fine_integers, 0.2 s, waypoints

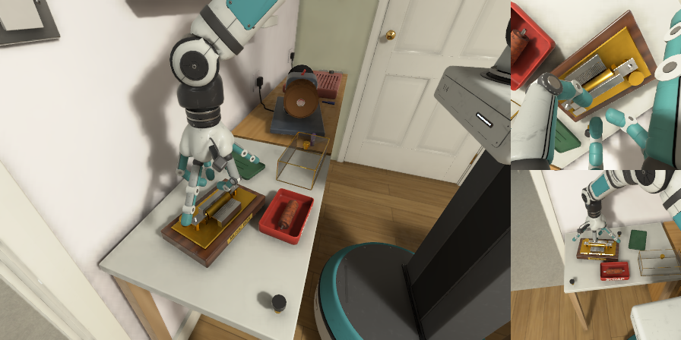R 635 241 111, -2 -1 -100, 95 -30 -1, 26, tips 0 -21 132, 113 -36 129, 12 17 133, -12 17 133, -113 -36 129. Camera 447 606 443, 20 -78 -59, -96 -27 2
63529,24139,11095,-25292,-18614,346,2590,0,-2090,13245,11257,-3646,12949,1210,1724,13264,-1211,1702,13263,-11266,-3630,12946

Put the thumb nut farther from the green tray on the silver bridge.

63527,24133,11085,-25292,-18613,354,3434,0,-2890,13945,10956,-3546,13250,1710,2324,13964,-1711,2402,13963,-10865,-3529,13246
